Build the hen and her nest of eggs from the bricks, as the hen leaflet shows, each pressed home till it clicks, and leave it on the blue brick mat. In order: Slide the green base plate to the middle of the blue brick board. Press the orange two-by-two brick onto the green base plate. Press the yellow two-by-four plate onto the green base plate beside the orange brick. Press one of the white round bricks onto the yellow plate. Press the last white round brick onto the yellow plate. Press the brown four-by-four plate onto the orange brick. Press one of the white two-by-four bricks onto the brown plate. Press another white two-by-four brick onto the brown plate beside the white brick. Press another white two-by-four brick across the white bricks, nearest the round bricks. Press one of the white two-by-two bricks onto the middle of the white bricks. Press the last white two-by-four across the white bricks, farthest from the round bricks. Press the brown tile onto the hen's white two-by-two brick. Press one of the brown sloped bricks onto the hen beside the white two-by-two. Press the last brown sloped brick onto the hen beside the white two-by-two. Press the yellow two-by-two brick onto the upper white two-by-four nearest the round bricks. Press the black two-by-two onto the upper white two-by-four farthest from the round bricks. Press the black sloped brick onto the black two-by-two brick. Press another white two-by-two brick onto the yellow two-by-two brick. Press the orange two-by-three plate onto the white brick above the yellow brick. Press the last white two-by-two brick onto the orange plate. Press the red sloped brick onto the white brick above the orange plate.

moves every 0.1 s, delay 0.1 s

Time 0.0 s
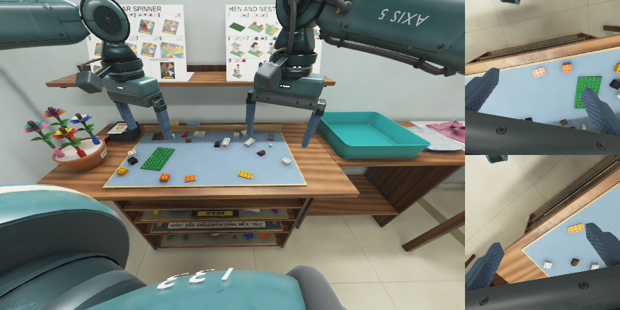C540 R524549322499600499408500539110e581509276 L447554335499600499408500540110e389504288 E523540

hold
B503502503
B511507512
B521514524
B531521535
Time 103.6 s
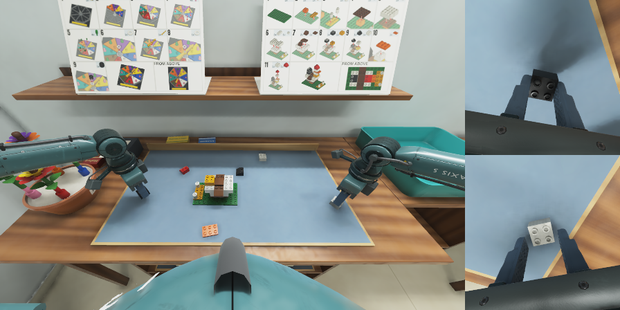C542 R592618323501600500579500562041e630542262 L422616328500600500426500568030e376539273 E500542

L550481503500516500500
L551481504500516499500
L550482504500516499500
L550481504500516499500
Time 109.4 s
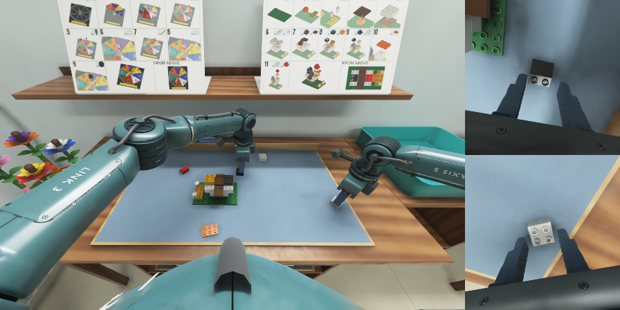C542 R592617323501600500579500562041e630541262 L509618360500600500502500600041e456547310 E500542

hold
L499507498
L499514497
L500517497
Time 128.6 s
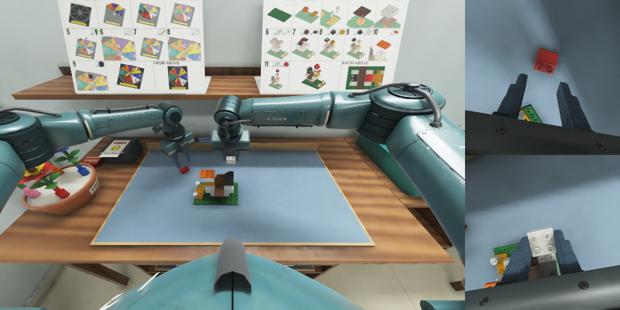C542 R497594348501596529600500498030e567530310 L451613360500600499564500577041e406541302 E500542

R464484468498500501500 L497507502
R472493474498500500500
R484507486
R495514496
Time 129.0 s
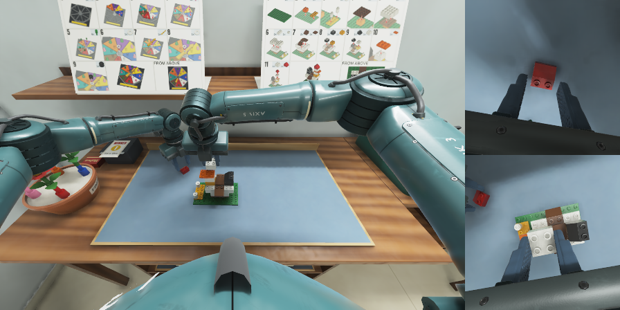C542 R482588335501597526600500498030e556527311 L449618362500600500568500574041e407543302 E500542

R499510499
R500504500
R500501500
hold
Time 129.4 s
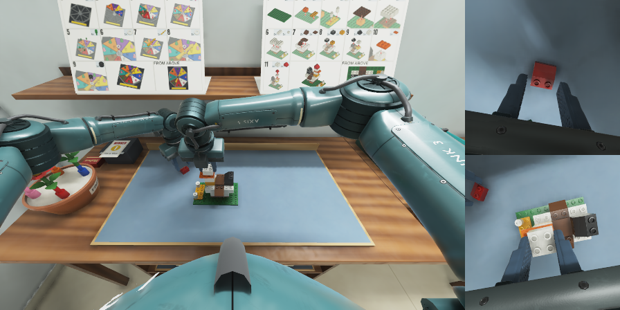C542 R481592334501597525600500498030e554529311 L449618361500600500568500574041e406543302 E500542

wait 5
R501502501499500500500
R501503502499500499500
R501504501
R500505500
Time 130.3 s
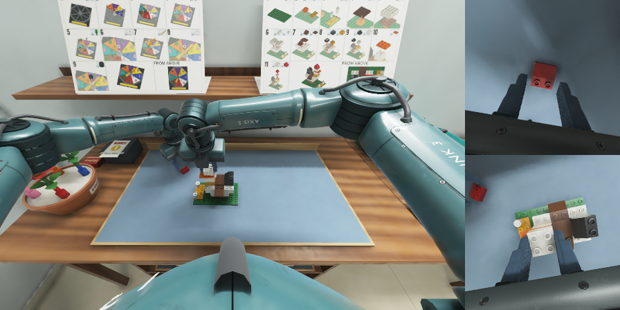C542 R481592334501597525600500498030e554529311 L449618362500600500568500574041e406543302 E500542

R500506500
R501508500
R501510501
R503511501
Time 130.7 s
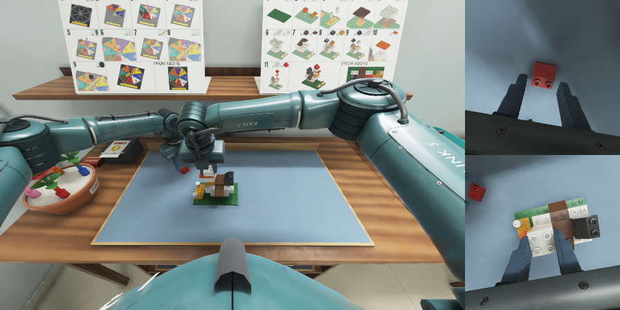C542 R481594334501597525600499498030e554530311 L449618362500600500568499574041e406543302 E500542

R503510501
hold
hold
R502505501 L501508501
R501501501 L502515501
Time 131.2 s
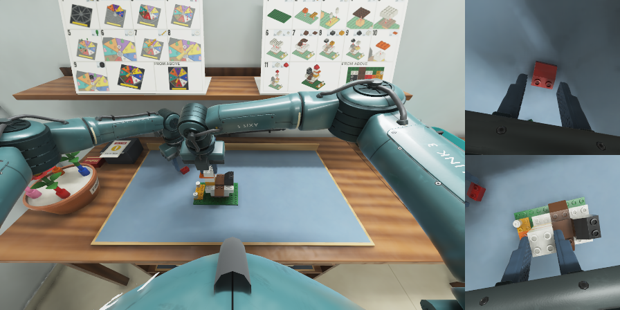C542 R481594335501597525600500498030e554530311 L449618362500600500568499574041e406543303 E500542

R500500501500500500500 L501518501
R500500500 L501515501
L501509500
hold
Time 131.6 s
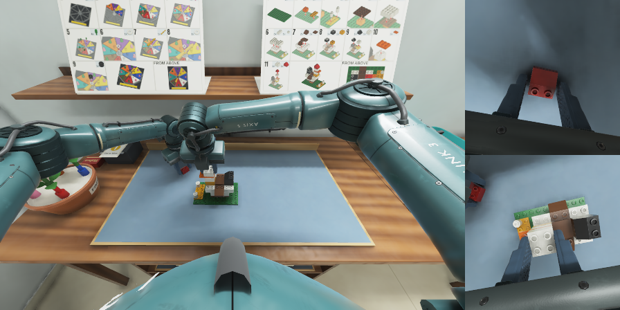C542 R481594334501597525600500498030e554530311 L449625362500600500568500574041e408547303 E500542

hold
R500500500500500500511 L499500500500500500460
hold
hold
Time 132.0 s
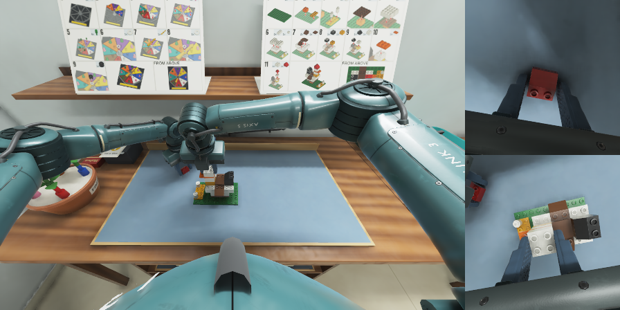C542 R481594334501597525600500499034e554530311 L449625362500600500568500574037e408547303 E500542

hold
R500498500 L501499500
R501491500 L502490499
R505483500499500500500 L505479496500498500500
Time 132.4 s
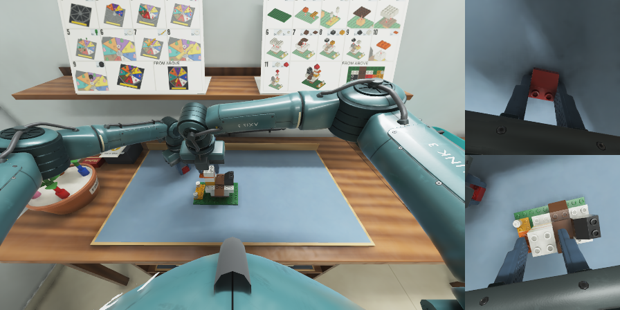C542 R481594334501597525600500499041e554530311 L449625362500600500568500574031e408547303 E500542

R519479498497500500500 L513469488500491500500e496481500
R534481497496500500500 L523463481499485500500e497477500
R545488497495500500500e522494499 L528461477499483501500e500478500
R549495496494500500500 L529463475499482501500e502479500
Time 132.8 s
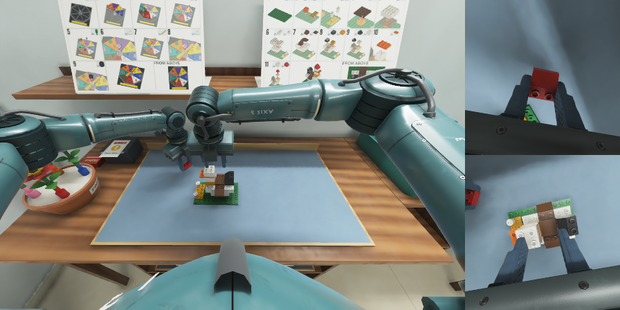C542 R489586334501598522600499499041e563526310 L455613357500600500558500582031e406540302 E500542

R551498496493500501500 L529465475499482500500e505479501
R551498496493500501500 L531463475499481500500
R550498496493500500500 L530464475499481500500
R550498496493500500500 L530465475499481500500
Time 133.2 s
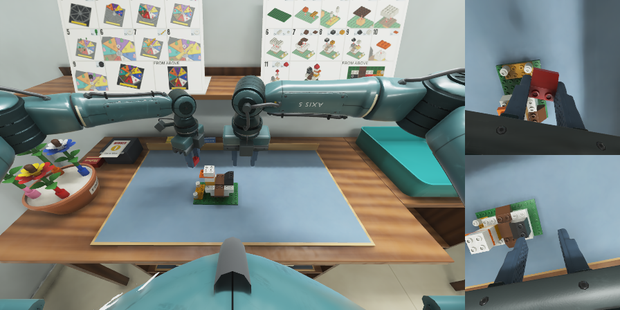C542 R511584332500599512600500499041e583526306 L468596346499600500533501594031e408530303 E500542

R550498496493500500500 L530472475499482500500
R548499496494500500500 L527483477500483500500
R535502497495500499500 L517501486500489500500
R521504498 L506516495
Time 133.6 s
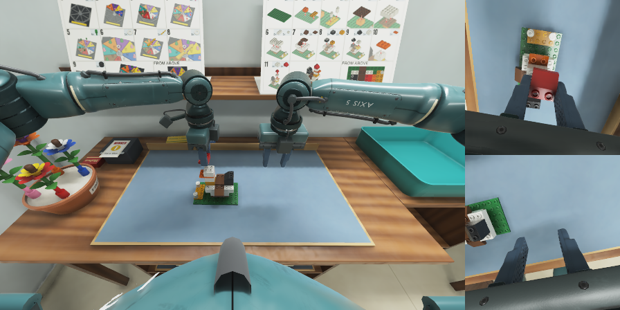C542 R533583330499600503600501499041e601528297 L481584335499600499506501600031e413524304 E500542

R509503500 L501516499499499500500
R503501501 L500507500
hold
hold
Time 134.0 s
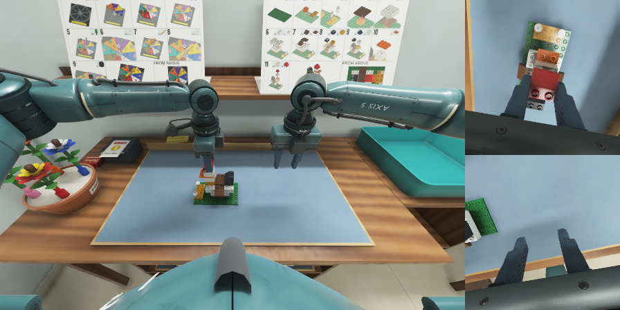C542 R539584330500600500600500499041e605529294 L482589333498600498502502600031e415526305 E500542

L500501500
L500501500
hold
hold
L500501501501500500500
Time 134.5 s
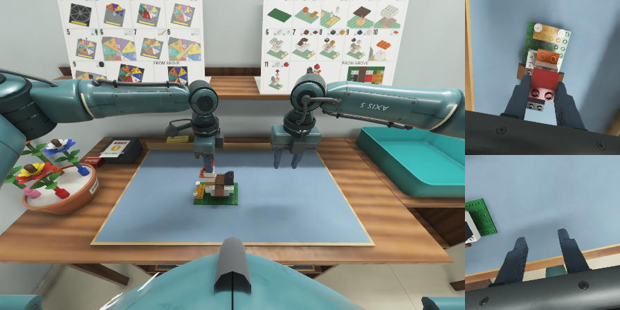C542 R539584330500600500600500499041e605529295 L482589334499600498502502600031e415526305 E500542

L500503501
L499504500501499500500e498498499
L499505500
L500506500
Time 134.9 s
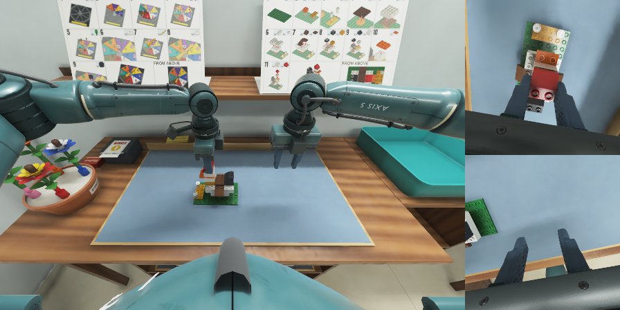C542 R539584330500600500600500499041e605529295 L482590334499600500502500600031e414526305 E500542

L501508500500500499500
L501512500500500498500
L501514500499500498500
L501510500
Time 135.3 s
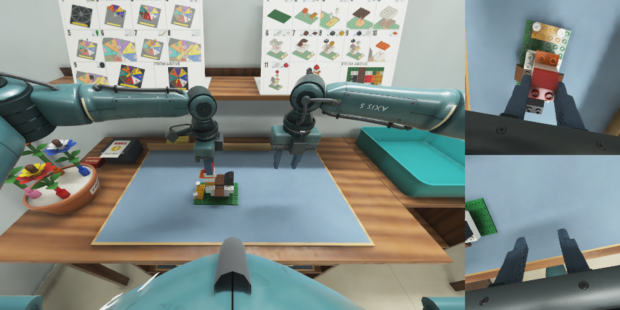C542 R539585330500600500600500499041e605530295 L482592334500600500501500600031e414527305 E500542

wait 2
L501505500500500499500
L500500500500500500510
hold
L500499500
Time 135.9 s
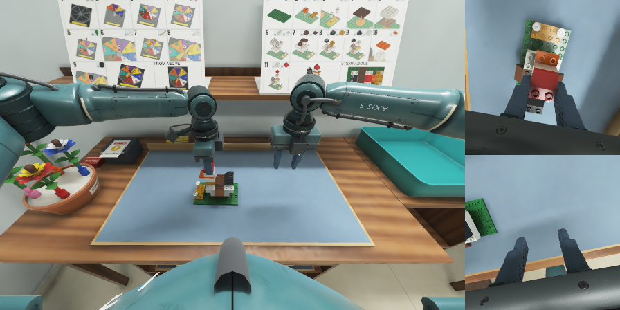C542 R539585330500600500600500499041e605530295 L482592334500600500501500600031e414527305 E500542

hold
L500498500
L500491500
L497483500
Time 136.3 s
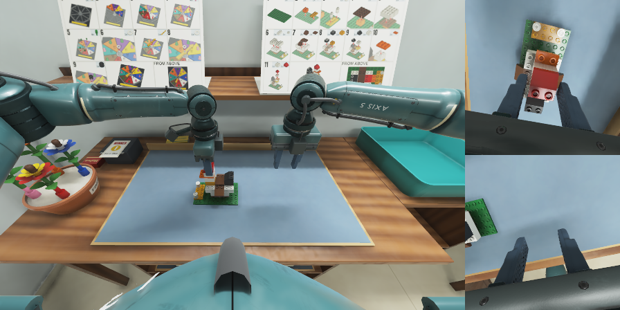C542 R539584330500600500600500499041e605529295 L482592334500600500501500600041e414527305 E500542

L484478498
L469478497e473488484
L459485496
L453494495
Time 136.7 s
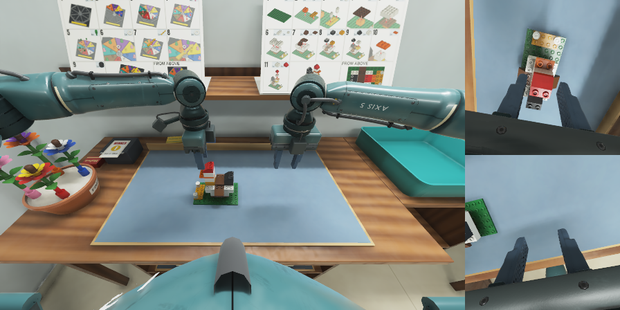C542 R539584330500600500600500499041e605529295 L475583333500600500501500600041e407523301 E500542

R500500500 L450498494
L450499495
L451499495e468504471
L454499495e473502472
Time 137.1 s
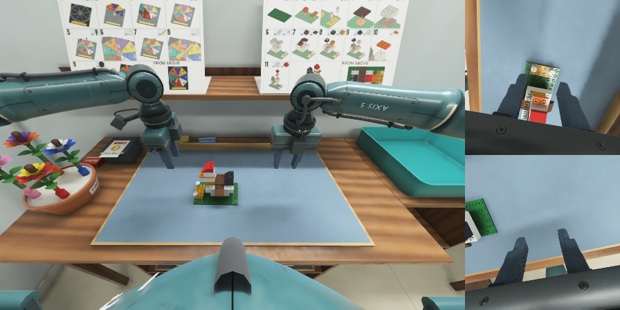C542 R539584330500600500600500499041e605529295 L454581331501600500501500600041e391525289 E500542

L466502496
L479505497
L491504499
hold
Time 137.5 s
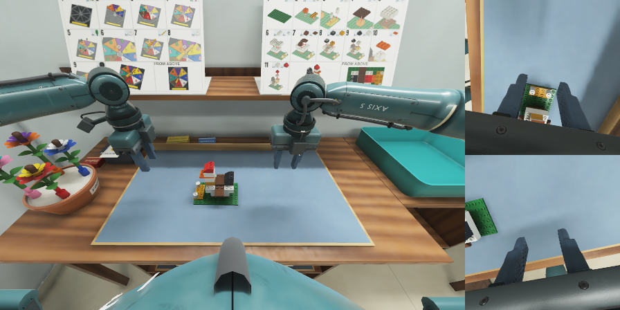C542 R539585330500600500600500499041e605530295 L439582329501600500502500600041e382527280 E500542

hold
L500500500
hold
hold
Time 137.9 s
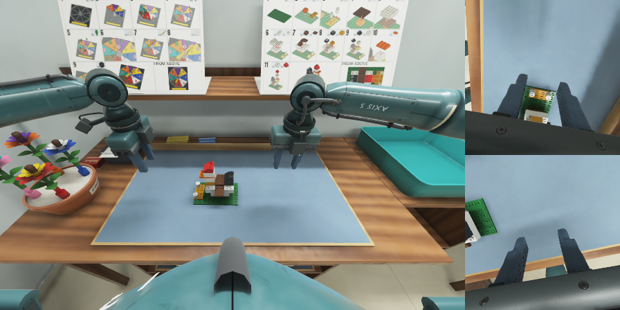C542 R539585330500600500600500499041e605530295 L438582329500600500502500600041e381527279 E500542

hold
hold
hold
hold
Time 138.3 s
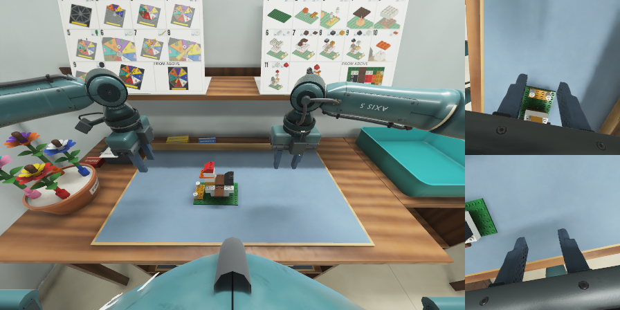C542 R539585330500600500600500499041e605530295 L438582329500600500501500600041e381527279 E500542

done
